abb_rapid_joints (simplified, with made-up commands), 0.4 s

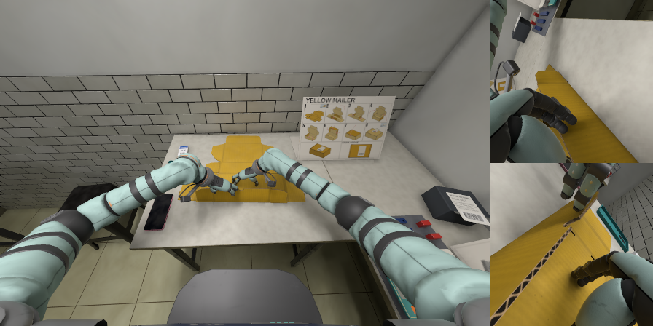R joints 49 18 -46 65 91 -69 -36, 503 -3 863, 9 1 -100, 5 100 2, 81, tips 14 -9 103, 18 89 104, 4 89 105. L joints 40 42 -48 107 85 -71 -22, 424 81 926, 27 3 -96, 5 100 5, 56, tips 13 -5 104, 18 -73 105, 1 -75 106. Torso joints 336. Base. Head 0 46. Camera 93 1 1465, 66 0 -75, 0 -100 0
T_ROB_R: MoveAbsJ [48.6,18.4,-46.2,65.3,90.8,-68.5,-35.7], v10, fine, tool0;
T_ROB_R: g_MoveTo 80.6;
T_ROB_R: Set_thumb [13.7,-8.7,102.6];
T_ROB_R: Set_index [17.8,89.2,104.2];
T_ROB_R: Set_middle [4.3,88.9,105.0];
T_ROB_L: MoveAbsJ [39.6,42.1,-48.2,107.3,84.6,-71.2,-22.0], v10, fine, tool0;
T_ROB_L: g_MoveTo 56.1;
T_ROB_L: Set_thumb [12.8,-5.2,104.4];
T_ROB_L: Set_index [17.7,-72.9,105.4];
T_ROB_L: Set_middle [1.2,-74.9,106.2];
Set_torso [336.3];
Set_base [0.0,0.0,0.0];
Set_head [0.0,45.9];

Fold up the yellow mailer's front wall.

T_ROB_R: MoveAbsJ [48.3,17.9,-46.3,63.8,90.8,-68.3,-37.0], v20, fine, tool0;
T_ROB_R: g_MoveTo 69.7;
T_ROB_R: Set_thumb [17.6,-5.8,102.9];
T_ROB_R: Set_index [17.8,89.0,104.3];
T_ROB_R: Set_middle [6.3,84.9,106.9];
T_ROB_L: MoveAbsJ [40.5,44.0,-49.5,110.4,89.3,-74.3,-16.2], v80, fine, tool0;
T_ROB_L: g_MoveTo 56.3;
T_ROB_L: Set_thumb [13.0,-5.2,104.5];
T_ROB_L: Set_index [17.7,-73.0,105.4];
T_ROB_L: Set_middle [1.0,-74.2,105.4];
Set_base [-0.2,0.0,0.0];
